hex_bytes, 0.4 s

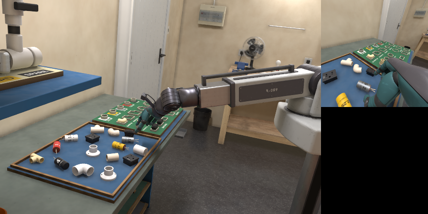R -50 438 1095, -51 86 0, -3 -1 100, 36, tips 15 10 122, 15 85 123, 7 36 86, -9 31 78, -18 32 70. Base. Camera 1337, 3 30 95, 99 -11 0

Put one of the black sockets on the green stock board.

81A496816672690B699DD800800800800800800800800800800800800800800800800800800
